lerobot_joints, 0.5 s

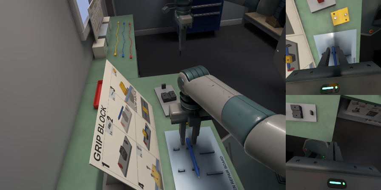R joints 100 34 -85 112 102 -97 -120, 536 -132 151, 0 0 -100, 32 -95 0, 3. L joints 104 65 -109 125 -89 82 -15, 481 347 30, 0 0 -100, -96 -28 0, 30. Torso joints 603. Base. Camera 498 778 597, 22 -74 -64, -97 -21 -9
{"right_j1.pos": 100.0, "right_j2.pos": 34.2, "right_j3.pos": -85.0, "right_j4.pos": 112.0, "right_j5.pos": 101.6, "right_j6.pos": -96.8, "right_j7.pos": -119.8, "right_grip.pos": 3, "left_j1.pos": 104.1, "left_j2.pos": 64.7, "left_j3.pos": -108.9, "left_j4.pos": 124.8, "left_j5.pos": -88.7, "left_j6.pos": 81.7, "left_j7.pos": -14.5, "left_grip.pos": 23, "t1.pos": 603.4, "forward.pos": 0.0, "left.pos": 0.0, "turn_left.pos": 0.0}

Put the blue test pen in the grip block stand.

{"right_j1.pos": 100.0, "right_j2.pos": 34.2, "right_j3.pos": -84.9, "right_j4.pos": 112.0, "right_j5.pos": 101.6, "right_j6.pos": -96.8, "right_j7.pos": -119.8, "right_grip.pos": 0, "left_j1.pos": 104.0, "left_j2.pos": 64.5, "left_j3.pos": -109.5, "left_j4.pos": 124.4, "left_j5.pos": -88.8, "left_j6.pos": 81.2, "left_j7.pos": -14.9, "left_grip.pos": 0, "t1.pos": 603.4, "forward.pos": 0.0, "left.pos": 0.0, "turn_left.pos": 0.0}
